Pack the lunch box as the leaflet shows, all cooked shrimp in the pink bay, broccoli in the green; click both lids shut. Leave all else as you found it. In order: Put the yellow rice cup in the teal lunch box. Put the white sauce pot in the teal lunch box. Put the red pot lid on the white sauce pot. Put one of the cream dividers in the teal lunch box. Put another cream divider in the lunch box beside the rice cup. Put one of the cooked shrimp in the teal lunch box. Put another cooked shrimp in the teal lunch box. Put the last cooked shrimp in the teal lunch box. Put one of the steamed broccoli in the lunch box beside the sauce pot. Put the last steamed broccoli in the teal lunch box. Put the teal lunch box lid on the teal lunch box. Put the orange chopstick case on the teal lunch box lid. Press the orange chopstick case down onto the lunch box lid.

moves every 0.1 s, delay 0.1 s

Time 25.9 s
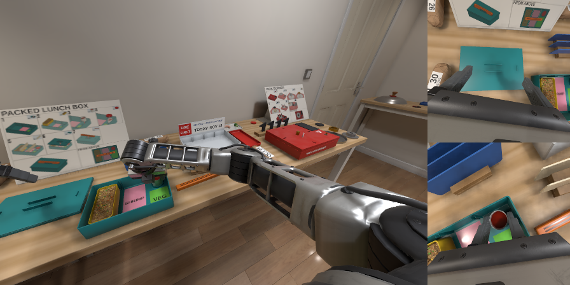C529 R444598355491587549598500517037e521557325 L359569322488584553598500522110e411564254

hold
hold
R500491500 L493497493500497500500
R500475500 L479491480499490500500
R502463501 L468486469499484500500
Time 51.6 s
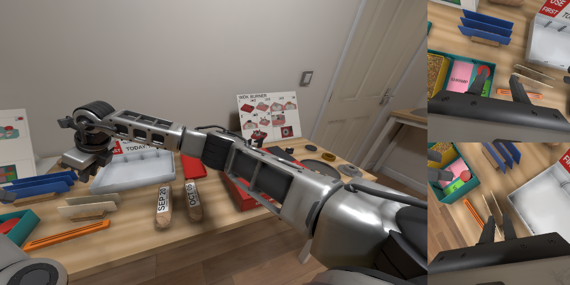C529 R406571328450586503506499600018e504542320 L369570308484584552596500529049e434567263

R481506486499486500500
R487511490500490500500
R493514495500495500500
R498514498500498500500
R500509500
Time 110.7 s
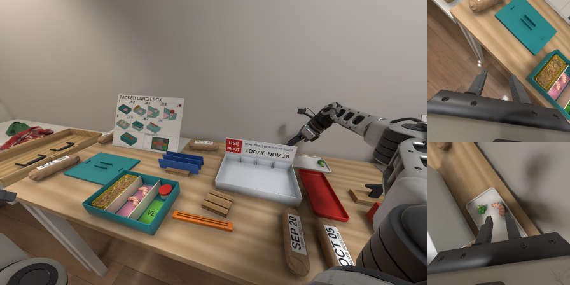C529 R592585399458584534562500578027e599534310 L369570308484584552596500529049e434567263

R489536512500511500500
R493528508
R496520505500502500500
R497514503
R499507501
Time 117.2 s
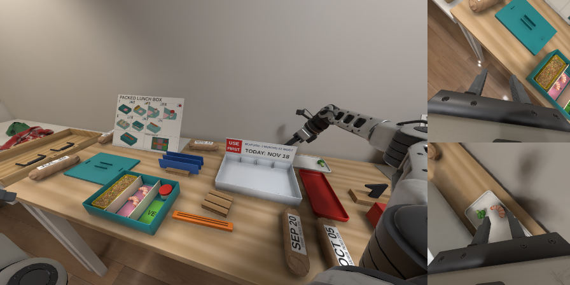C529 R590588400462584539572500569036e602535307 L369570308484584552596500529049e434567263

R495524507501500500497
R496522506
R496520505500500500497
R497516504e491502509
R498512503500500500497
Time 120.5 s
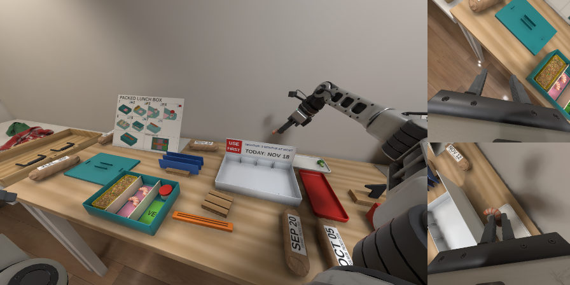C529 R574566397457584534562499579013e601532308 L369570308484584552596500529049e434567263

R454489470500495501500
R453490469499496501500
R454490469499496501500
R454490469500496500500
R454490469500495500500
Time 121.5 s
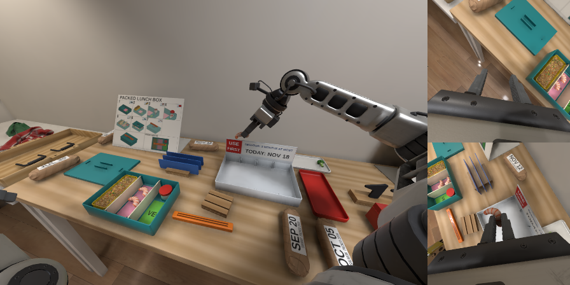C529 R525554364453584527549499587013e604531304 L369570308484584552596500529049e434567263

R454494471499496500500e484492517 Le500500501
R454497472500496501500
R454499474500496501500
R453505475500496500500
R452508478500497500500
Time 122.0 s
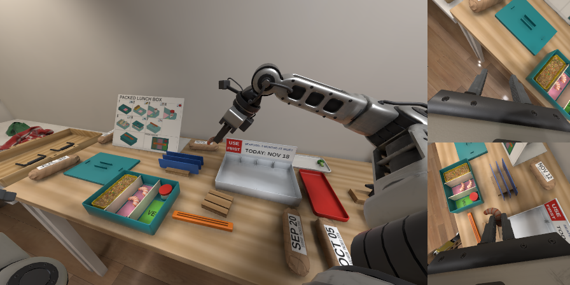C529 R501552350451584523543500591013e595527314 L369569308484584552596500529049e434566263

R452512479500497500500
R452516480500497500500
R452518482500497500500e462496520
R452520483500497501500e460495517
R452520483500497501500e458498515
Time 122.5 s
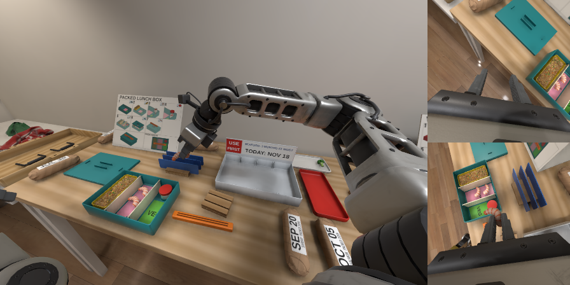C529 R475560339450584521537500593013e576525326 L369570308484584552596500529049e434567263

R452520483500497500500
R452521483500497500500
R452521483500497501500
R452521483500498501500
R452520483500498500500
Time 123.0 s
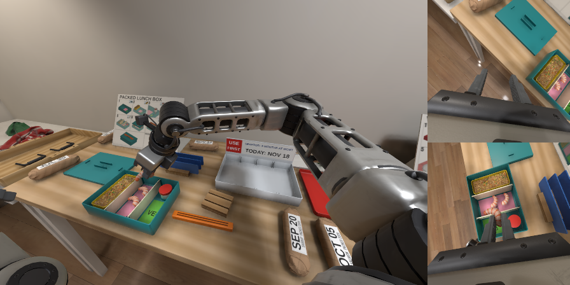C529 R449571330448584518532500595013e551525333 L369569308484584552596500529049e434566263

R453521484500497500500
R461523487
R471523490501498501500e472510495
R484520495e485508497
R495516499e494507499
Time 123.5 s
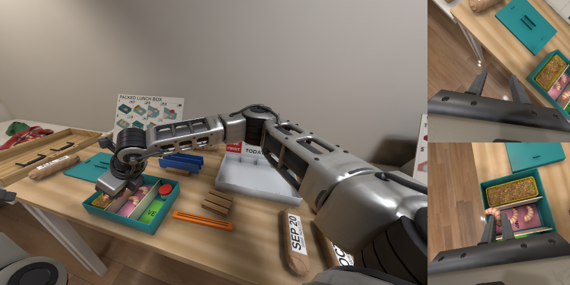C529 R428583323448584516529500596013e528531331 L369570308484584552596500529049e434567263

R500510501
hold
hold
hold
R501512500
R500524499
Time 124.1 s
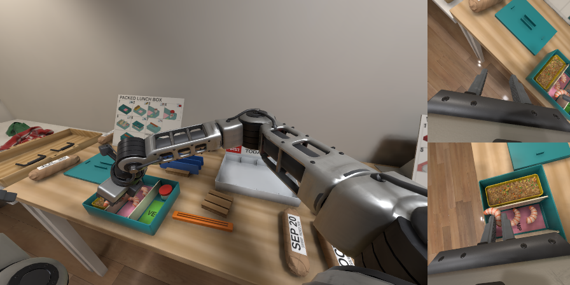C529 R428587323447584516529500596013e526534331 L369570308484584552596500529049e434567263

R500530500
R500527500
R500522500499499500500
R500516499
R500509500500500500500
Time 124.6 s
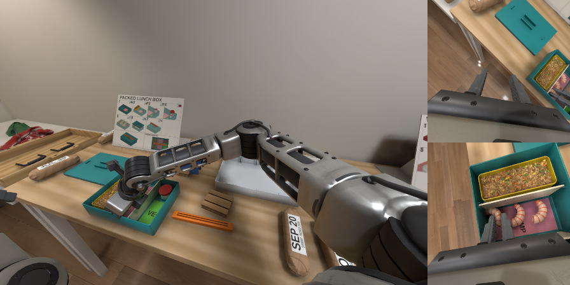C529 R428600323447584515528500596013e526541330 L369570308484584552596500529049e434567263

hold
hold
R500500500500500500514
hold
hold
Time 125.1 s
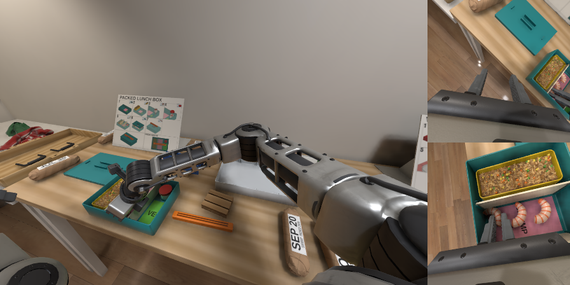C529 R428602323447584515528500596021e526542330 L369570308484584552596500529049e434567263

hold
R500496500
R500479500
R501461501e503475503
R506454503500502499500e506472504
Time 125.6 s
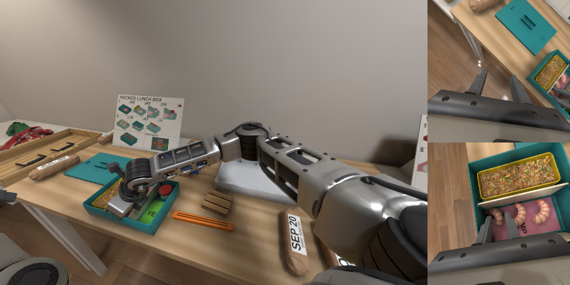C529 R428599322447584515528500596027e526541330 L369570308484584552596500529049e434567263

R513459506499504499500e512477503
R526468514497508499500
R540477521496511498500
R547481524495513497500
R548483525495514497500
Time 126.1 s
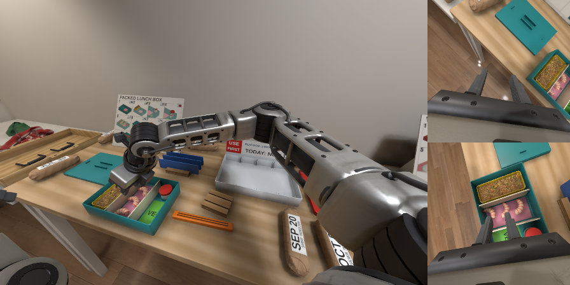C529 R439579328451585518538503592027e536529333 L369570308484584552596500529049e434567263

R548483525495515497500
R548483525496515497500
R548484524496514497500e539490494
R548484524495514497500
R548485525495514497500
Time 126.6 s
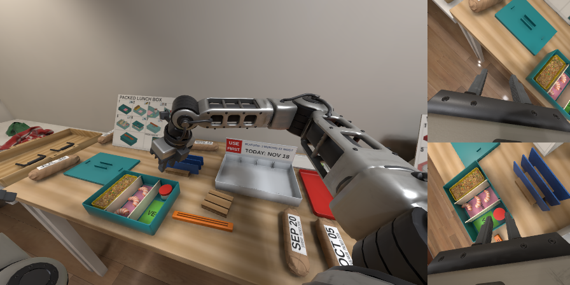C529 R464570341460589523561508579027e558525332 L369570308484584552596500529049e434566263

R549487525496514497500
R549490525496515497500
R550491525495515498500
R550492525495514498500
R550495525496514497500
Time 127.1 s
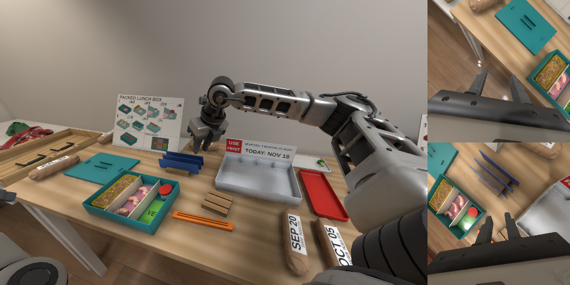C529 R491563354470592524580511559027e577524326 L369569308484584552596500529049e434566263

R550497525496514497500
R550498525495514497500e521501487
R551499525495514497500e518501488
R551499525496515497500e514501490
R551499525496515497500
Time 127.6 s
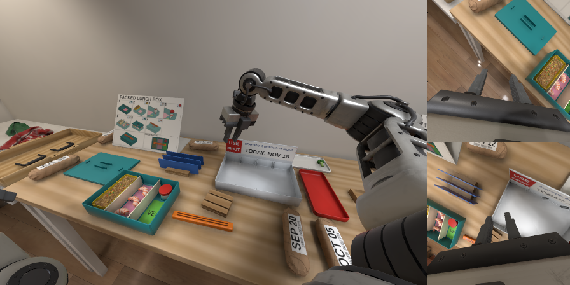C529 R518561367480596522593511535027e588526319 L369569308484584552596500529049e434566263

R551499525496514497500
R550499525496514497500
R551499525496514497500
R551499525496514497500
R550500524496514497500
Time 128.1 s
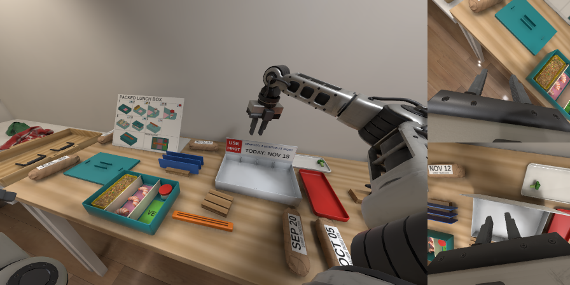C529 R545560380490598518599508508027e593527316 L369569308484584552596500529049e434566263

R545507522496515497500
R540515520496515497500
R533528516496514497500
R525539512496513497500
R518544508496512498500e494506505
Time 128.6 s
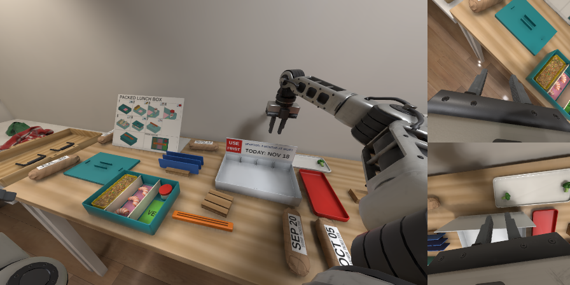C529 R569567391499599511598503481027e590527318 L369569308484584552596500529049e434566263

R512541506498509499500
R506531503499505499500
R502521501
R500510500
hold
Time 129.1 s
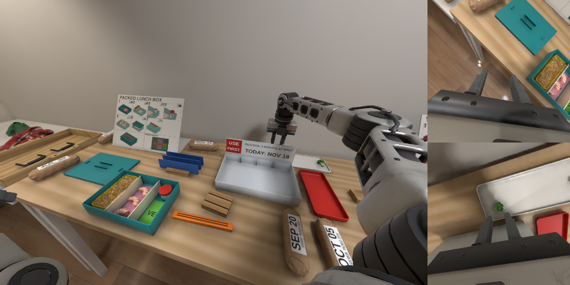C529 R574586394502600506595500468027e588531320 L369570308484584552596500529049e434567263

hold
hold
R500509502500496500518
R500519503500492500500
R499524503500492500500
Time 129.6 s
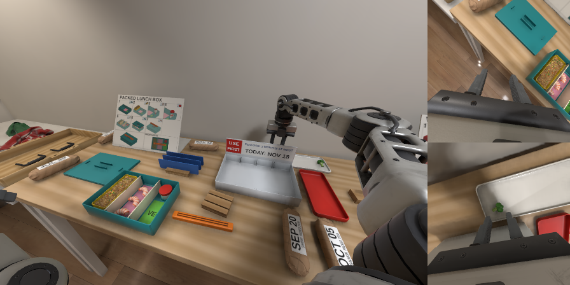C529 R574588394502600507595500470044e588532320 L369570308484584552596500529049e434567263

R500523502501494500500
R500522502501496500500
R500521501500498500500
R500517501
R500513501
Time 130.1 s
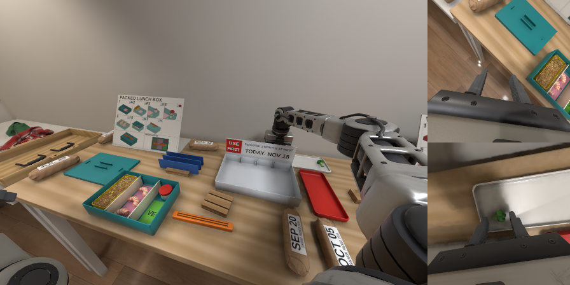C529 R574599395501600507598500480045e586536321 L369570308484584552596500529049e434567263

hold
R500502500
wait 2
R500500500500500500497
R500500500500500500496
hold
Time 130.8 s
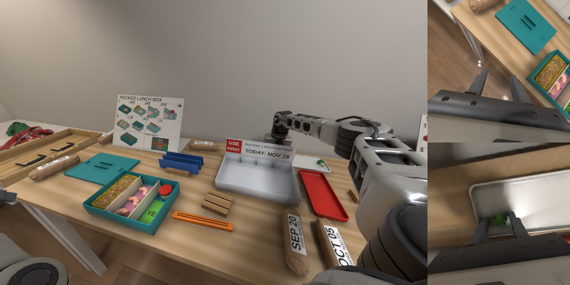C529 R574603395501600507598500480044e585537321 L369570308484584552596500529049e434567263

R500500500500500500497
hold
R500500500500500500497
hold
R500500500500500500497
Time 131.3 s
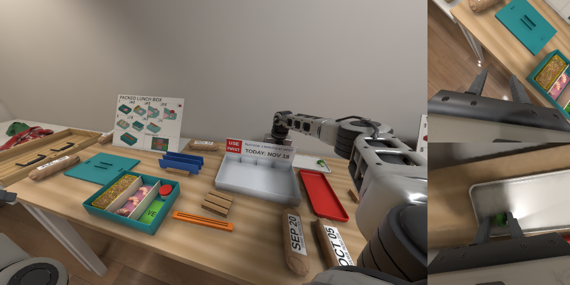C529 R574603395501600507598500480035e585537321 L369570308484584552596500529049e434567263

hold
R500500500500500500497
hold
hold
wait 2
R500481500
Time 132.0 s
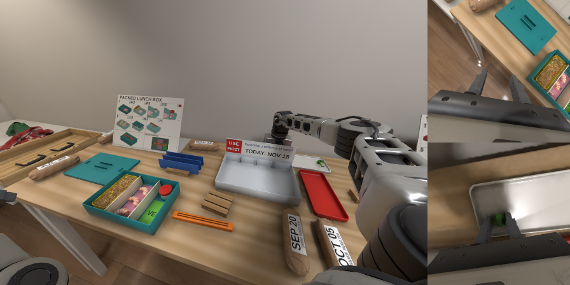C529 R574603395501600507598500480030e585537321 L369570308484584552596500529049e434567263

R500461500500499500500
R498451499500498500500
R495451499500497500500
R491451499500496500500
R487451497500494500500
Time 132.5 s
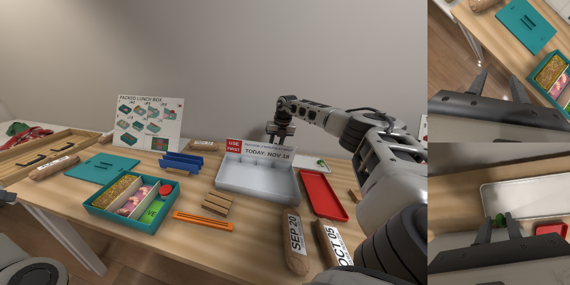C529 R573585395501600507598500482030e587532320 L369570308484584552596500529049e434567263

R480458493500493500497
R474468488500494500496
R467480482499494500500e503492496
R461490477499493500500
R456496473499493500500
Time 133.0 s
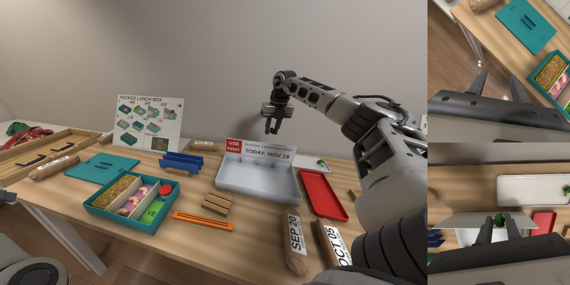C529 R562565390500600508600500494027e586526320 L369570308484584552596500529049e434567263

R454498472500493500500
R453499472500493500500
R453499472500493500500
R454499471499494501500
R454499471499494501500
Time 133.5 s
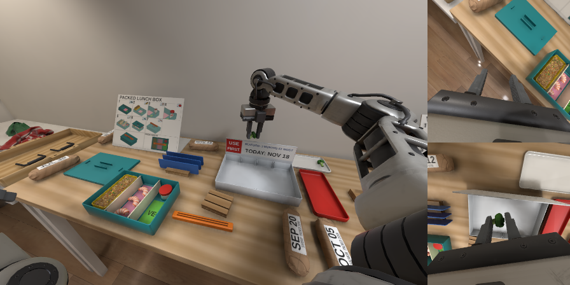C529 R537564376500600508600499507027e586525321 L369570308484584552596500529049e434566263

R454499472499493500500e484492508
R454499472500493500500
R454499472500493500500
R454502472500493500500
R454505473499493501500
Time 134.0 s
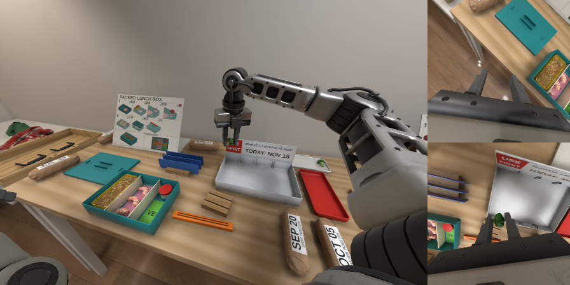C529 R513563361499600507598499519027e576522325 L369569308484584552596500529049e434566263

R455506473499493501500
R455508473500494500500
R455511474500494500500
R455514475500493501500
R456516475500493501500e463500505
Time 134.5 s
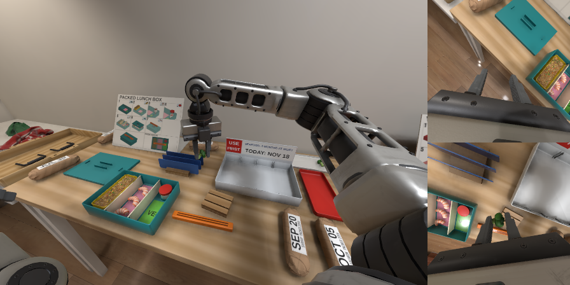C529 R488567346499600507595499531027e560521331 L369569308484584552596500529049e434566263

R456517475500493500500
R456518475500493500500
R456519475500493500500
R458519476500494501500
R465521479500495501500
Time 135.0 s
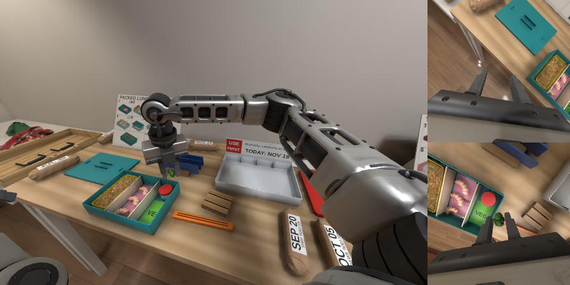C529 R464576333498600507590499543027e538523332 L369570308484584552596500529049e434567263

R474522485500496500500
R486520492
R495516498
R500509501500500501500
hold
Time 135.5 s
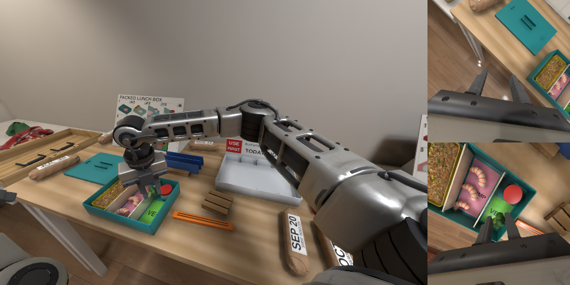C529 R453587326497600506588499548027e526528331 L369570308484584552596500529049e434566263

hold
hold
R500512500
R500524500
R500530501
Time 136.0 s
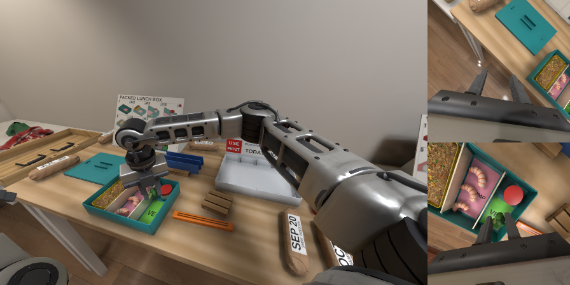C529 R453589326497600506588500548027e526530331 L369570308484584552596500529049e434566263

R500528501
R500522501
R500516500
R500509500
hold
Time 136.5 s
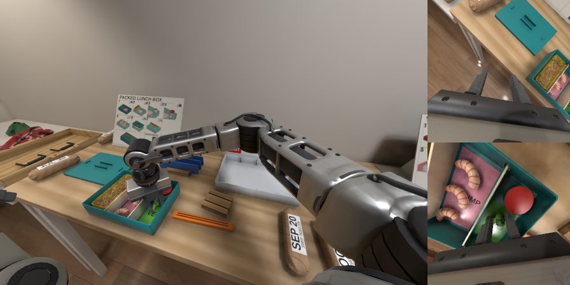C529 R453602327497600506588500548026e525536331 L369570308484584552596500529049e434566263

hold
hold
R500499500500500500514
hold
hold
hold
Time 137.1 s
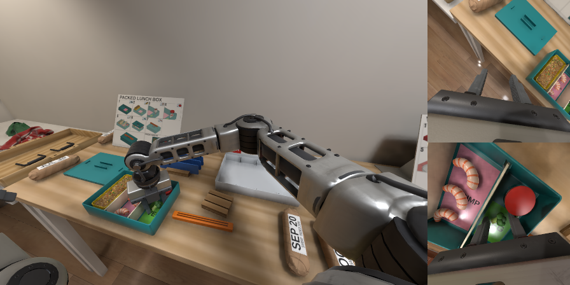C529 R453603327497600506588500548040e525537331 L369570308484584552596500529049e434566263

R500489500
R500469500
R503456501e505474501
R510458503501502500500e512475502
R524470506501505500500
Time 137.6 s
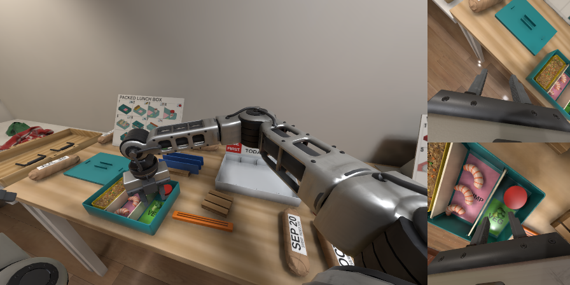C529 R453592327497600506588500548040e526531331 L369570308484584552596500529049e434566263

R540484509502507500500
R551494512503509499500
R555497512503511499500
R556498512503511499500
R556498513503510499500
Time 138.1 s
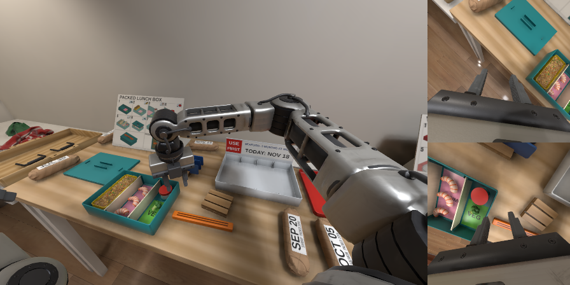C529 R474583331498599511594498535040e547526333 L369570308484584552596500529049e434566263

R556498513503510499500
R556498513503511500500
R555498512503511500500
R555497512503510499500
R556497513503510499500
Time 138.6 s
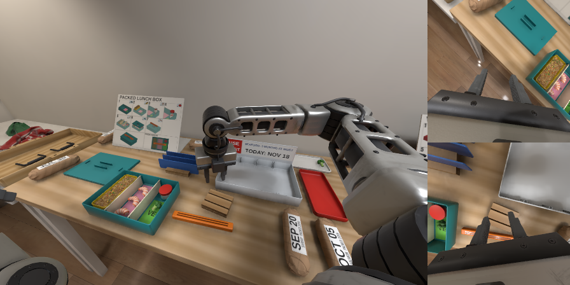C529 R501582337500599516598497518040e576527326 L369570308484584552596500529049e434566263

R556498513503511499500
R556498512503511499500
R555498512503510499500
R556497513503510499500
R556497512503511499500
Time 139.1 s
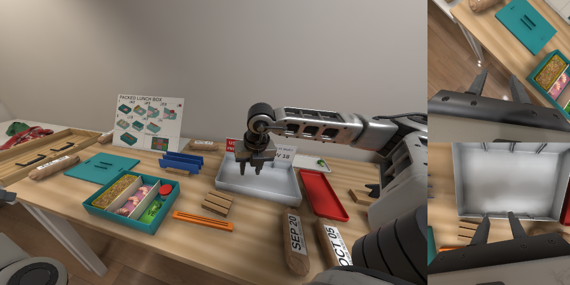C529 R534580344505597522600495497040e599531309 L369570308484584552596500529049e434566263

R556498512503511500500
R556498512503511500500e521511465 Le500500500
R556497513503511499500
R555497513503510499500
R556498512503510499500
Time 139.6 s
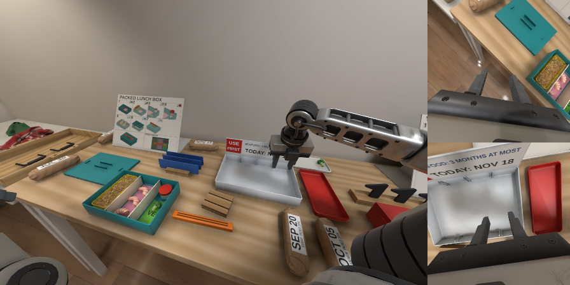C529 R564579351510596526597496476040e612536290 L369570308484584552596500529049e434566263

R556498512504511499500e508509476
R555497514504511499500
R553498517503510500500
R551500521503510500500
R549500526504511499500
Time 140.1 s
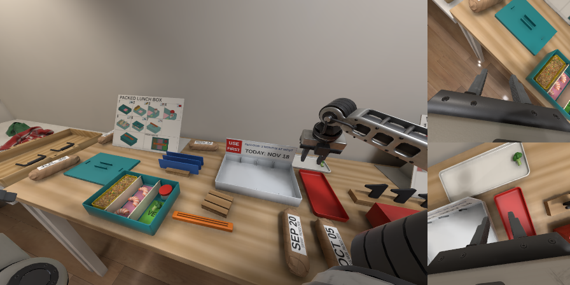C529 R594578358516595528591497458040e616540279 L369570308484584552596500529049e434567263

R546501531504511499500e496497514
R543502535503510499500e493498521
R538506534503509499500
R530510529503508499500
R519514520503505499500
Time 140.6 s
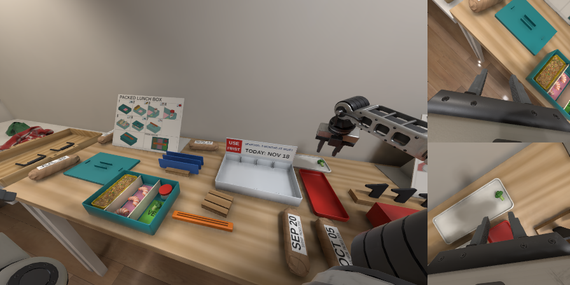C529 R618579374522593530581499442040e614538286 L369569308484584552596500529049e434566263

R508515510
R501512503501501500500
R499506501
R499502500500500500500
R499500500
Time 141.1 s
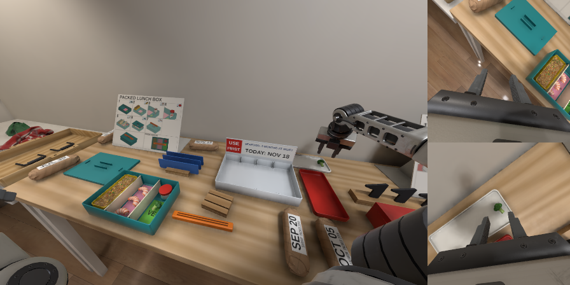C529 R624585379524592531578500437040e613536290 L369569308484584552596500529049e434566263

hold
hold
R500502502500508500505
R502505503500515500500
R502507503500519500500
R502506503500519500500
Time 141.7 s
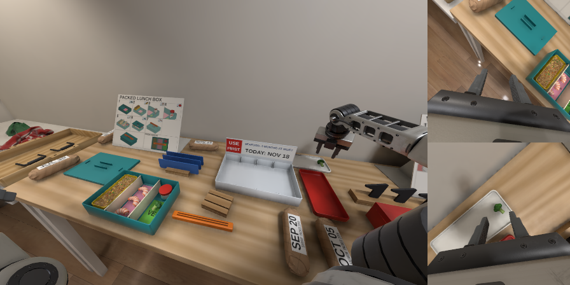C529 R624586379527592528571500430045e612536292 L369569308484584552596500529049e434566263

R502506503500519500500
R502506503500519500500
R502506503500519500500
R502506503500518500500
R502506502500518500500
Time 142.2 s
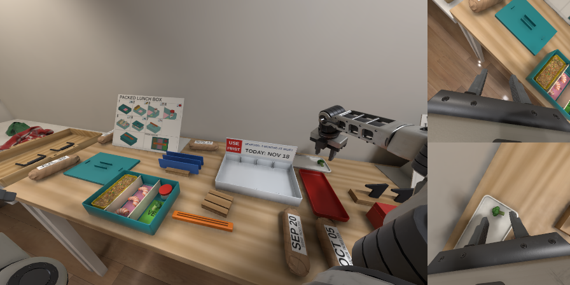C529 R625590381535592517542500409045e607534300 L369569308484584552596500529049e434566263

R502506502500519500500
R501506503500519500500
R501506503500518500500
R501507502500517500500
R502509502500515500500
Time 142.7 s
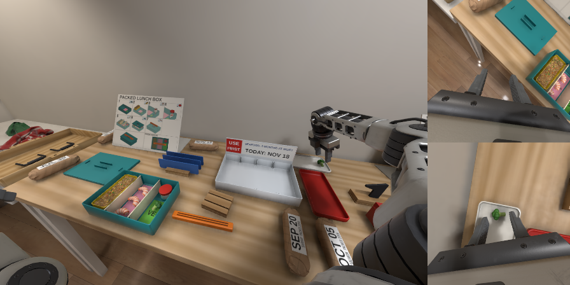C529 R626593382539592504509500400045e600534309 L369569308484584552596500529049e434566263

R503514501500510500500
R504518500500505500500
R504517500
R503513500
R502507500500500500500
